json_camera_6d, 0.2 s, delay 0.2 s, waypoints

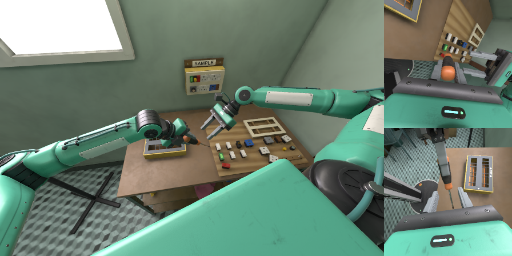R 65 18 566, -65 68 34, -40 -69 60, 50. L -8 50 554, 60 30 74, 69 -66 -30, 28. Base. Head -24 49. Camera 714, 0 -66 -75
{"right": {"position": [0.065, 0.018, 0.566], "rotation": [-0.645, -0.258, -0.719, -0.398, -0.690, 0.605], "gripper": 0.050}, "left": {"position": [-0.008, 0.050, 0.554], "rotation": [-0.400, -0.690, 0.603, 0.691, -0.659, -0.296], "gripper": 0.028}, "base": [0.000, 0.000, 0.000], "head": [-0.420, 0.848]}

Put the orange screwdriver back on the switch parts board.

{"right": {"position": [0.055, 0.032, 0.567], "rotation": [-0.645, -0.258, -0.719, -0.398, -0.690, 0.605], "gripper": 0.050}, "left": {"position": [-0.008, 0.049, 0.555], "rotation": [-0.391, -0.690, 0.608, 0.699, -0.653, -0.292], "gripper": 0.000}, "base": [0.000, 0.000, 0.000], "head": [-0.418, 0.849]}
